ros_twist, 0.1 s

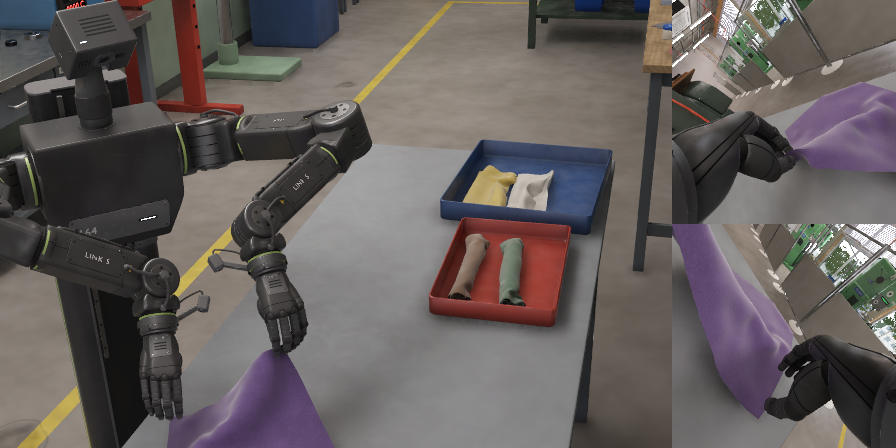R 539 -38 866, 8 -2 -100, 96 -28 8, 37, tips 13 14 104, 17 64 105, 3 64 105, -11 65 102, -23 66 92. L 592 126 950, 14 -1 -99, -98 11 -14, 0, tips 14 -37 102, 18 -49 105, 4 -47 104, -11 -43 102, -24 -45 92. Base. Camera 1785 -311 1757, -82 38 -43, 44 90 -5

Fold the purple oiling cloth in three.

right_twist: {linear: {x: -0.012, y: 0.016, z: -0.023}, angular: {x: 0.01, y: 0.04, z: -0.12}}
right_gripper: {position: 0.042}
right_thumb: {thumb_x: -0.001, thumb_y: -0.009, thumb_z: 0.000}
right_index: {index_x: 0.000, index_y: 0.000, index_z: 0.000}
right_middle: {middle_x: 0.000, middle_y: 0.000, middle_z: 0.000}
right_ring: {ring_x: 0.000, ring_y: 0.000, ring_z: 0.000}
right_little: {little_x: 0.000, little_y: 0.000, little_z: 0.000}
left_twist: {linear: {x: 0.000, y: 0.000, z: 0.000}, angular: {x: 0.00, y: 0.00, z: 0.00}}
left_gripper: {position: 0.000}
left_thumb: {thumb_x: 0.000, thumb_y: 0.000, thumb_z: 0.000}
left_index: {index_x: 0.000, index_y: 0.000, index_z: 0.000}
left_middle: {middle_x: 0.000, middle_y: 0.000, middle_z: 0.000}
left_ring: {ring_x: 0.000, ring_y: 0.000, ring_z: 0.000}
left_little: {little_x: 0.000, little_y: 0.000, little_z: 0.000}
cmd_vel: {linear: {x: 0.000, y: 0.000}, angular: {z: 0.00}}
